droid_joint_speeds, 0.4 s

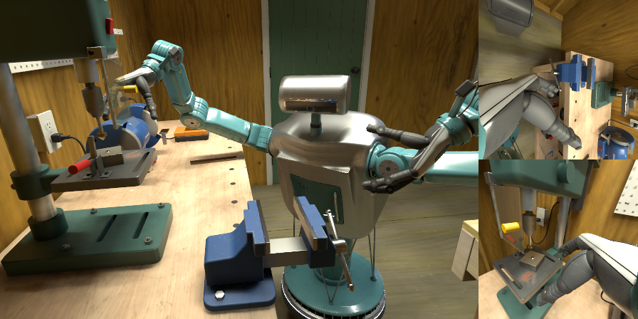R joints 144 34 -64 66 -110 86 -114, 721 -229 280, 40 46 -79, 88 -44 18, 96, tips 15 -9 124, 21 103 125, 4 103 126. L joints 30 98 39 111 -45 75 -57, 489 274 197, 23 -97 -9, -49 -20 85, 96, tips 15 12 123, 21 -106 124, 4 -106 126. Torso joints 45. Camera 1079 463 431, -68 -64 -37, -66 74 -6

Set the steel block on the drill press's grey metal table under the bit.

[0.14, 0.16, -0.02, 0.41, -0.03, 0.27, 0.11, 0.00, 0.000, 0.000, 0.000, 0.000, 0.002, -0.001, 0.000, 0.004, 0.000, 0.00, 0.00, 0.00, 0.00, 0.00, 0.00, 0.00, 0.00, 0.000, 0.000, 0.000, 0.000, 0.000, 0.000, 0.000, 0.000, 0.000, 0.000]
